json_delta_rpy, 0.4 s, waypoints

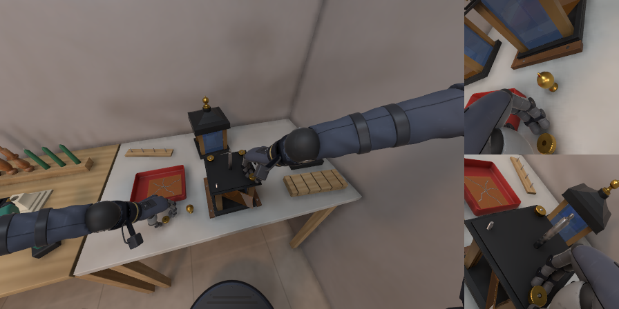R 445 -69 178, 0 0 -100, 77 64 -1, 18, tips 14 30 124, 24 64 125, 6 63 125, -10 43 56, -22 42 51. L 375 244 15, 2 1 -100, -78 63 -1, 34, tips 15 -22 125, 24 -71 125, 6 -71 125, -10 -40 66, -22 -39 60. Base. Head 0 45. Camera 131 -1 590, 71 0 -70, 0 -100 0

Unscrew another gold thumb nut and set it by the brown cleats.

{"right": {"position": {"x": 0.2, "y": 1.4, "z": 0.1}, "rotation": {"roll": 0.1, "pitch": -0.2, "yaw": 25.8}, "grip": 0.04, "thumb": {"thumb_x": 1.3, "thumb_y": 9.8, "thumb_z": -2.5}, "index": {"index_x": -0.9, "index_y": -5.4, "index_z": -1.6}, "middle": {"middle_x": 0.0, "middle_y": -4.6, "middle_z": -1.6}, "ring": {"ring_x": 0.1, "ring_y": -0.4, "ring_z": 0.0}, "little": {"little_x": 0.5, "little_y": -0.4, "little_z": 0.6}}, "left": {"position": {"x": -0.1, "y": 0.8, "z": -0.9}, "rotation": {"roll": -0.2, "pitch": -0.1, "yaw": 0.0}, "grip": 0.35, "thumb": {"thumb_x": 1.0, "thumb_y": -1.0, "thumb_z": -1.0}, "index": {"index_x": 0.0, "index_y": 0.1, "index_z": 0.0}, "middle": {"middle_x": -0.1, "middle_y": 1.0, "middle_z": 0.0}, "ring": {"ring_x": 0.0, "ring_y": 0.0, "ring_z": -0.2}, "little": {"little_x": 0.1, "little_y": 0.0, "little_z": 0.1}}, "base": {"forward": -0.1, "left": 0.0, "turn_left": 0.0}, "head": {"pan": 0.0, "tilt": 0.1}}
